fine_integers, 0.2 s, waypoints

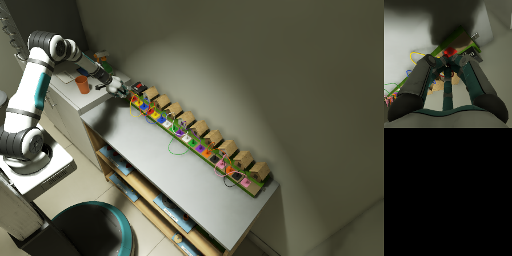R 669 263 94, 47 -14 -87, 86 -14 49, 12, tips 0 -13 147, 13 -4 147, 9 11 147, -9 11 147, -13 -4 147. Base. Camera 15 -776 1203, 51 39 -77, 66 -75 6
66873,26298,9384,20559,17291,3958,1151,0,-1291,14673,1310,-431,14685,860,1127,14693,-857,1130,14679,-1281,-425,14656,0,0,0

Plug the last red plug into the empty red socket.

70156,26545,7761,20459,17094,4951,0,0,-1267,14665,1296,-435,14685,255,1028,14496,-257,930,14479,-1281,-367,14657,-3,-15,1
